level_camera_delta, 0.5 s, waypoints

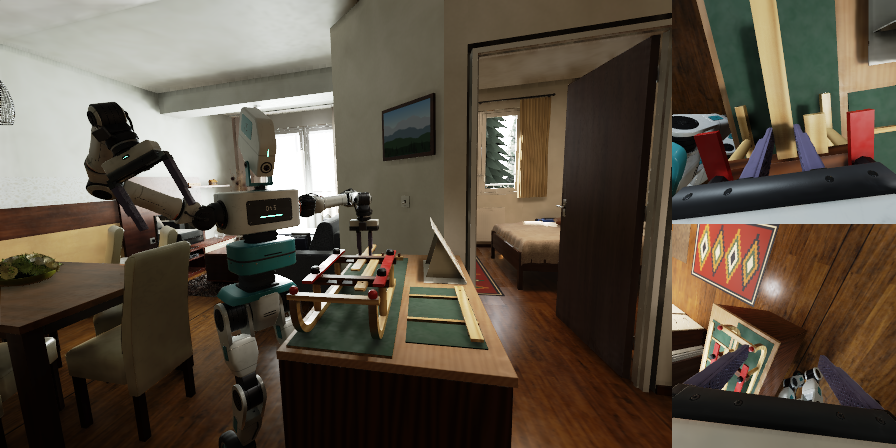R -425 58 758, 42 91 1, -91 42 0, 128. L 119 345 1389, 0 100 0, 96 0 -27, 35. Base. Camera 504, -1 14 99, 100 5 0

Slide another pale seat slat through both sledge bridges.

R500500500 L499500502500500500516 B500500500
